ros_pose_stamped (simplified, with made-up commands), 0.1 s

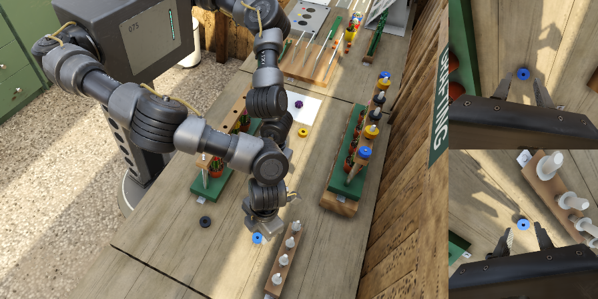R 675 -204 51, 0 0 -100, 95 -32 0, 44. L 587 -23 51, 0 0 -100, 99 11 0, 44. Camera 818 -540 847, -38 49 -78, 79 61 0
right_pose: {position: {x: 0.6750, y: -0.2044, z: 0.0508}, orientation: {x: -0.813, y: -0.583, z: -0.001, w: 0.002}}
right_gripper: {position: 0.0443}
left_pose: {position: {x: 0.5874, y: -0.0230, z: 0.0512}, orientation: {x: 0.665, y: 0.747, z: 0.001, w: 0.001}}
left_gripper: {position: 0.0444}

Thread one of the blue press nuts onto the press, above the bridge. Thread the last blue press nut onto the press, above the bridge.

right_pose: {position: {x: 0.6744, y: -0.2051, z: 0.0475}, orientation: {x: -0.813, y: -0.583, z: -0.001, w: 0.002}}
left_pose: {position: {x: 0.5876, y: -0.0231, z: 0.0480}, orientation: {x: 0.665, y: 0.747, z: 0.001, w: 0.001}}
